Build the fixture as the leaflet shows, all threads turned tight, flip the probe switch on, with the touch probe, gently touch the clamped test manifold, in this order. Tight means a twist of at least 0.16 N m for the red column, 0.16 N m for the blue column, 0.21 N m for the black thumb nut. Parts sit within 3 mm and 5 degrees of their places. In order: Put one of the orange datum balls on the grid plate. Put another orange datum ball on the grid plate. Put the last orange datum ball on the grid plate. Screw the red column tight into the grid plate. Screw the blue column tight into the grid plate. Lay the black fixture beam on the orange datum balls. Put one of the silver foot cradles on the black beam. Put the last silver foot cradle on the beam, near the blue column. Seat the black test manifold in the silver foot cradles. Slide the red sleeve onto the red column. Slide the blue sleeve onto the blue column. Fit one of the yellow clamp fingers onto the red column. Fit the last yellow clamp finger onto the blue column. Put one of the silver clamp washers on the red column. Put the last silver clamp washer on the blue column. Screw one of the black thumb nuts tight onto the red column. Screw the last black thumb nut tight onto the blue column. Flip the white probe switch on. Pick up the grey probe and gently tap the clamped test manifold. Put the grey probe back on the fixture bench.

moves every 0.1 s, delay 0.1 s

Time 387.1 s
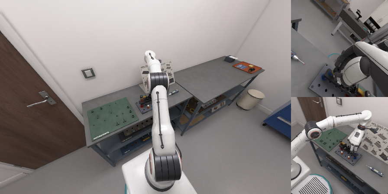C545 R532645425498600496557498418020t521546676i533588677m508588677r485561580l468560572e517572349 E472545

R500500498500501500500t500499500i500502500m500502500
R500499498501492500500t500499500i500502500m500502500
R500499499501478500500t500499500i500502500
R499498498502469501500i500501500
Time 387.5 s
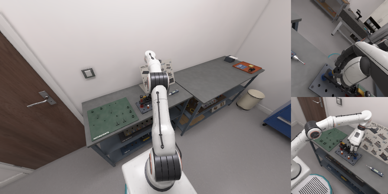C545 R532645425498600496560498420024t521544676i533590677m508590677r485561580l468560572e516570348 E472545

R498499498502465501500i500499500
R499498498502461500500m500499500
R499497498503458500500
R499497498503455500500t500500499r501500500l499500500
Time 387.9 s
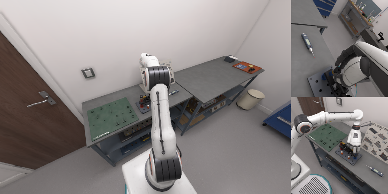C545 R532645425499600497595500468025t521544676i533589677m508590677r485561580l468560572e513552331 E472545

R499497498503454500500
R499498497502455500500
R499498497502454500500
R499498498502454501500r499500500l501500500
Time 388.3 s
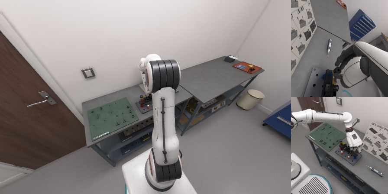C545 R532645425500600498596501528025t521543676i533589677m508590677r486561580l467560572e516542317 E472545

R500498498502456501500
R500498498502464501500r499500501l501500501
R500498498502472501500t500500501
R500498499502475501500t500499501i500501500m500501500r500499502l501499502
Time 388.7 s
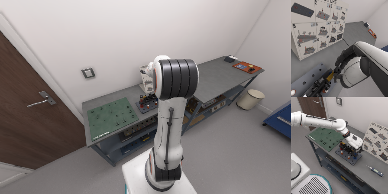C545 R531645425501600498560501580025t521544675i533589677m508590677r485561580l468560572e520536303 E472545

R500498499501476501500l501499501
R501498500501479501500t500499500
R501499499501482501500
R501499499501484501500t500499500i500501500m500501500r500499503l501498503
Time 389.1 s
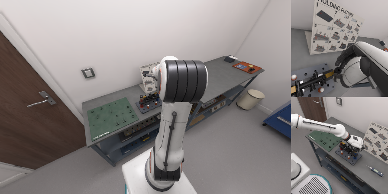C545 R531645425501600499528501596026t521543676i533590677m508590677r486560582l468559574e523535299 E472545

R501498499501484501500t500499500r500501505l501499505
R501499500501484501500r500500506l500500505
R501499499500483501500i500501501m501501501r500500505l501500505
R500499499500482501500l501499503
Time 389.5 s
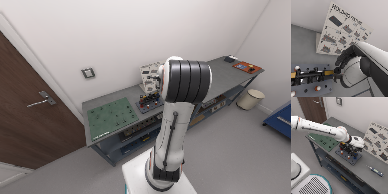C545 R532644425501600500503500600028t521542676i533591677m508591677r486560586l469557578e525535299 E472545

R501499500501482501500t500499500r500500503l501500502
R501499500501482501500r500499502l500500502
R500499499500482502500r500499502l500500502
R500499499500481502500
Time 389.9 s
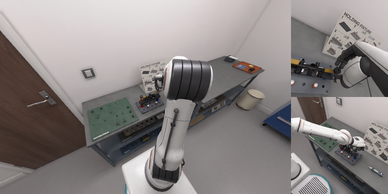C545 R532644425501600500472500596030t521541676i534592678m509592678r486559591l469557582e528536303 E472545

R500499500500476501500r500499502l501499501
R500499500500471501500l501499501
R500500500500468501500
R501500499499463501500r500499501l501499501
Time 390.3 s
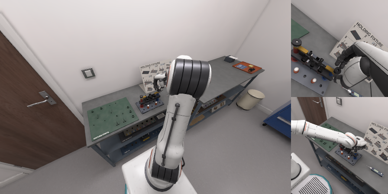C545 R531644425501600500443500582030t521541676i534592678m509592678r486558593l469556584e531538309 E472545

R500500499499457501500t500501501i500497500m500497500
R501499499499454501500t500504501i500494500m500494500
R501500499499455501500i500494500
R500500499498470501500t500506500i500494500m500494500
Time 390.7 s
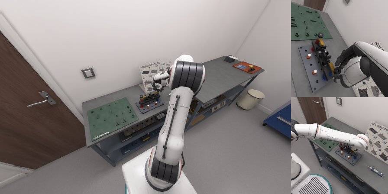C545 R532644424501600501406501533026t521542677i534589678m509590678r486557594l470555585e536547324 E472545

R500500499497488501500t500502499i500498499m500499499
R500500499498496501500t501508498i500497499m500498499r500500499l500501499
R500500499499500500500t501513496i499494498m499495498r500500496l500500497
R499499498499516500500t501517495i499492497m499493497l501500496
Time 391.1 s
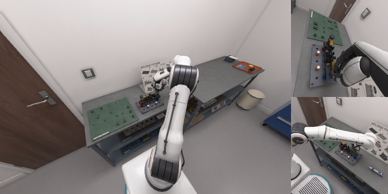C545 R532645424500600500400500505021t521544677i534586678m509586678r486557594l470555585e538554332 E472545

R499499498500535500500r500500496l501501496
R499499498501545500500r500500496l501501496
R499498498501548499500i498493498r500500496l501501496
R499498499501544499500r500501496
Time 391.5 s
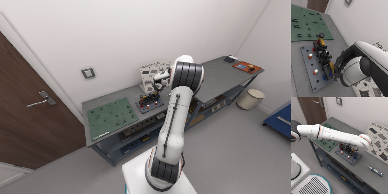C545 R532645425500600499411501546019t520545677i534585677m508586677r486557589l470556580e536546322 E472545

R499499499502539499500t503515496r500501496l500501497
R499498499502535499500
R499498499502528499500m500494498r499501496l500501497
R499499499501522499500
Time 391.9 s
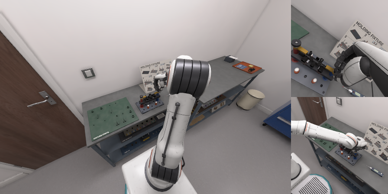C545 R532645425499600498454501589019t521545677i534585678m508586677r486558584l470557576e530538307 E472545

R499499499501519499500r500501497l500501498
R499499499501519498500r500502498l500501498
R499499499500519498500
R499499499500518499500
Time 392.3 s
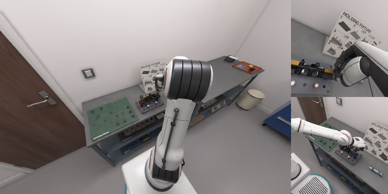C545 R532645425499600499488501599019t521545677i534585678m509586678r486559580l469559573e526535301 E472545

R499499499501517499500
R498499499501516499500
R498499499500516499500
R499499500500516499500
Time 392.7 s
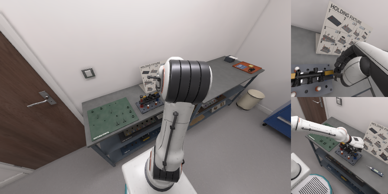C545 R532645425499600500514500599019t520546677i534585678m509586678r486560580l469559572e524535299 E472545

R499499500500517499500r499501499l500501500
R498499499499519499500
R498499499499522499500
R499499500500523499500
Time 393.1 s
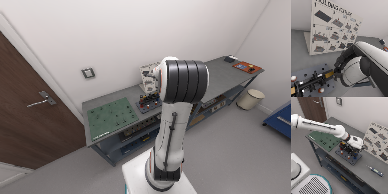C545 R532645425499600500537501593019t520546676i534585678m509586678r485561579l469560572e522535299 E472545

R499499500500524499500
R499499500500532499500
R499499500499541499500
R499499500499545499500
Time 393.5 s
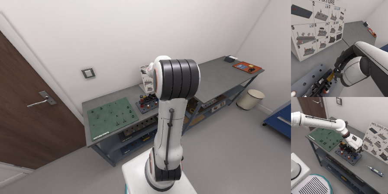C545 R532645425499600501571500570019t520546677i534585678m509586678r485561579l468560572e519536304 E472545

R500499500499545499500
R500499500499547499500
R500498500498548499500
R500498499498548499500
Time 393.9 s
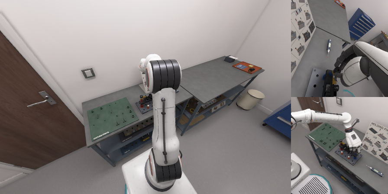C545 R532645425499600502600501508019t521546677i534585678m509586678r485561579l468560572e515544320 E472545

R501499499499547500500
R501499499499545500500
R501498499499545500500
R500499499499536500500
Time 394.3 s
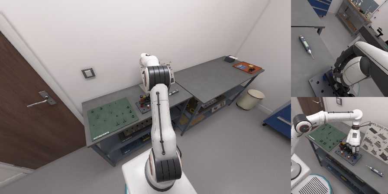C545 R532645425500600501581500441019t521545677i534586678m509586678r485561579l468560572e514559339 E472545

R500499498499518501500
hold
hold
hold
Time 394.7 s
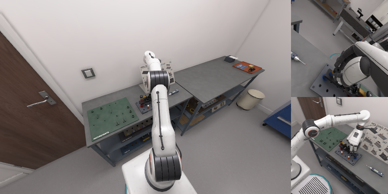C545 R532645424500600500557500418019t521545677i534585678m509586678r485561579l468560572e516568346 E472545

R500498498500501500500t501509498i499496499m500497499
Rt500501500i500499500m500499500
R500498498500501500500t500499500i500501500m500501500
R500499498500499500500t500499500i500502500m500502500
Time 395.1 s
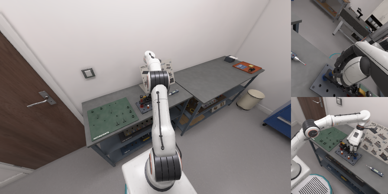C545 R532645424500600500556500417021t521544677i534586678m509586678r485561579l468560572e516568346 E472545

R500499499500484500500t500499500i500503500m500503500
R500499499500467500500t500498500i500503500m500503500
R499498498501457500500t500496500i500504500m500504500
R499498499501455500500
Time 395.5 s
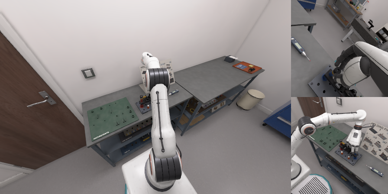C545 R532645424500600499580500440026t521542677i534589678m509589678r485561579l468560572e514562342 E472545

R498497499501453500500t500499500r500499502l500499502
R499498499501452500500l501497506
R499498498501453500500r501497509l500498505
R499498498501453500500t500501500r500498506l501498507
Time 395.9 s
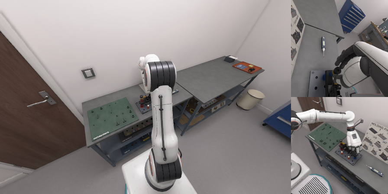C545 R532645425500600499600500507031t521540677i534592678m509592678r485560582l468558576e514547324 E472545

R499498499501453501500r500499504l501500504
R499498499502454501500r500500503
R500498498502459501500l501500502
R500498498502468501500r500500503l500500502
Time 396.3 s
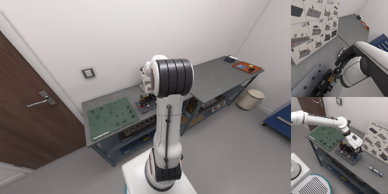C545 R531645425500600498571501570030t521540677i534592678m509592678r486558588l469557581e518537307 E472545

R501498499502474501500r500500503l500500502
R501498499502476501500r500500503l500499502
R501498498501477501500r500500503l501499501
R501498499501481501500r500499502l501499501
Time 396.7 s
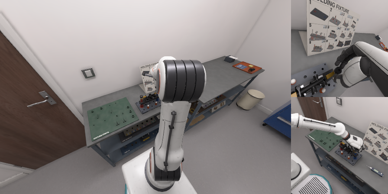C545 R531645425501600499533501594030t521540677i534592678m509592678r486558593l469556584e522535300 E472545

R501499500501484501500l501499501
R501499500501484501500
R501499499501484501500
R501499499500484501500
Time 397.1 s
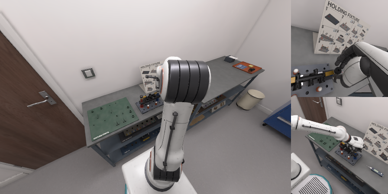C545 R531645425501600500509500600030t521540677i534592678m509592678r486557594l470555585e524535299 E472545

R501499499500483501500
R501499500500483501500
R501499500501482501500
R501499500501482501500
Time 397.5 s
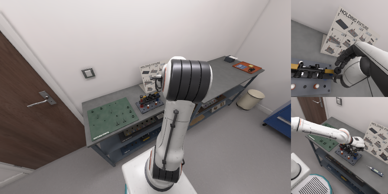C545 R531645425501600500482501598030t521540677i534592678m509592678r486557594l470555585e526535301 E472545

R500499499500482501500
R500499499500480501500
R500499500500475501500
R501499500500471501500
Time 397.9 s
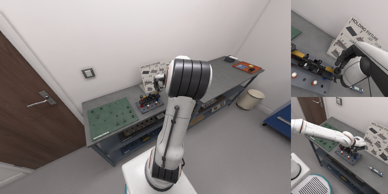C545 R532645425501600500452501588030t521540677i534592678m509592678r486557594l470555585e529537307 E472545

R501499500500468502500
R501500499499462502500
R500500499499457501500t500505500i500497500m500497500
R501500499499454501500t500507500i500494500m500495500
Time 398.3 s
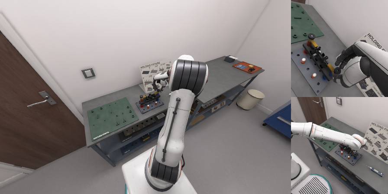C545 R532645425501600501416500555030t521540677i534592678m509592678r486557594l470555585e533542316 E472545

R501500499499456501500t500507500m500495500
R500500500498472501500t500501499i500494500m500495500
R499500500498489501500t500503499i500499500m500499500
R499500499498497500500t499509498i499497499m500498499r500501499l500500499
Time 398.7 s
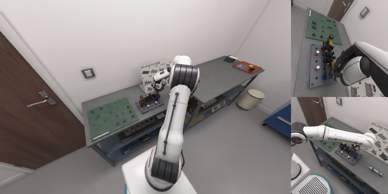C545 R532645424500600501400500506022t522543677i534586679m509586678r486557594l470555585e538553331 E472545

R500500499499501500500t500516496i499496498m500496498r500500496l501501496
R499500499499517500500t500519495i499493498m500494497
R499499499500536500500m500494497r500500496l501501496
R499499499500546500500r500500496l501501496
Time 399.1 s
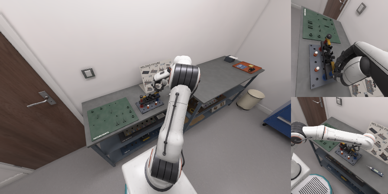C545 R532645424500600499403501523019t522546677i534585678m509586678r486557590l470556581e537552329 E472545

R499499499501548500500i498493498r500500496
R499499499502544499500r500501496l500501497
R499499499502538499500r500501496l500501497
R499499499502534499500
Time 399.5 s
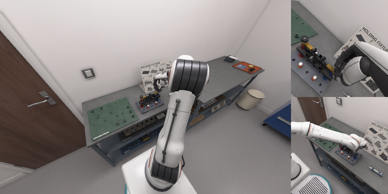C545 R532645425499600498439501579019t521546677i534585678m509587677r486557585l470557577e532541313 E472545

R499499499502527499500r499501496l500501497
R499499499501522498500
R499499500501519498500
R499499500501519499500t503517495r500502498l500501498
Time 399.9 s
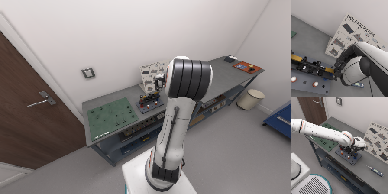C545 R532645425499600499474501597019t521546677i534585678m509587678r486558581l469559574e528536304 E472545

R499499500501519499500
R499499500500517499500
R499499500500516499500r499502499
R499499500500516499500
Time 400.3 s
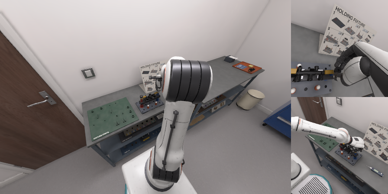C545 R531645425499600499501501600019t521546677i534585678m509587678r486560580l469560572e525535300 E472545

R499499500500516499500
R499499500500516499500
R499499500500517499500
R499499500500519499500
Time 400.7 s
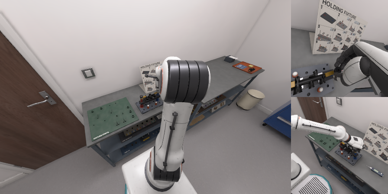C545 R531645425499600499529501596019t521546677i534585678m509587678r485561579l469560572e523535299 E472545

R499499500500521499500
R499499500500523499500
R499499500500523499500
R499499500499530499500
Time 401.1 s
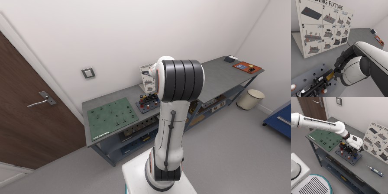C545 R531645425499600500556501583019t521546677i534585678m509587678r485561579l469560572e521535301 E472545

R500499500499540499500
R500499500499546498500
R500499500499547498500
R500499500499547499500
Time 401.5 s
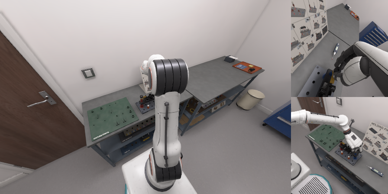C545 R532645425499600501596500527019t521546677i534586678m509587678r485561579l469560572e516541315 E472545

R501499499498547499500
R501499499498548499500
R501499499499547500500
R501499498499546500500
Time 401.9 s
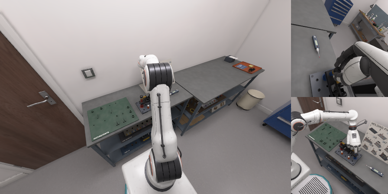C545 R532645425500600501590500457019t521546677i534586678m509587678r485561579l469560572e513555334 E472545

R501499498499544500500
R501499498499537500500
R500499498499520501500
hold
